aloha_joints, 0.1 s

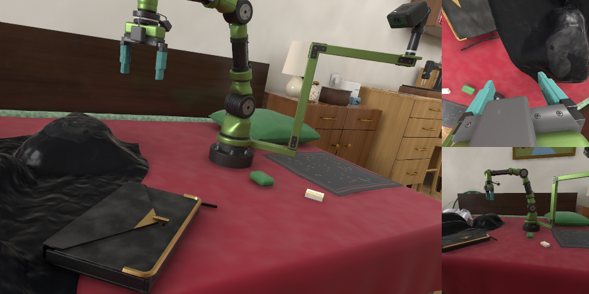R joints 34 10 0 85 -32 103 -67, 324 -221 301, 0 0 -100, 0 -100 0, 94. Camera 1112 214 382, -93 -22 -28, -27 95 15
[0.592, 0.176, -0.008, 1.475, -0.561, 1.799, -1.163, 1.00]

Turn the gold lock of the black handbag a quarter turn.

[0.592, 0.176, -0.008, 1.475, -0.561, 1.799, -1.163, 1.00]
